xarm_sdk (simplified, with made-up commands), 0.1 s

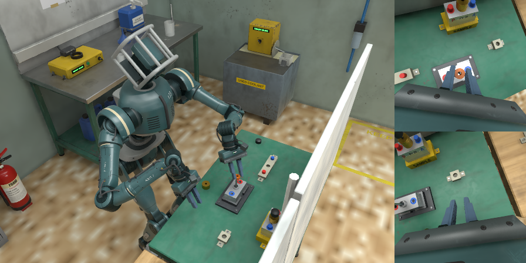R 504 -221 995, 50 1 -87, 2 -100 0, 18. L 548 3 994, 45 -21 -87, -42 -91 0, 24. Base. Camera 1034 -831 2007, -50 59 -63, 78 63 -3
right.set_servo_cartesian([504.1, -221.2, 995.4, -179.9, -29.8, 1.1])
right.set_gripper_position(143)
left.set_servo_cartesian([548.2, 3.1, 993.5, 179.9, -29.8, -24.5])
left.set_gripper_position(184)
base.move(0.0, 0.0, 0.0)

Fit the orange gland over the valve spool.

left.set_servo_cartesian([547.6, 3.5, 992.0, 179.9, -29.8, -24.5])
left.set_gripper_position(2)
base.move(-0.2, 0.1, 0.0)
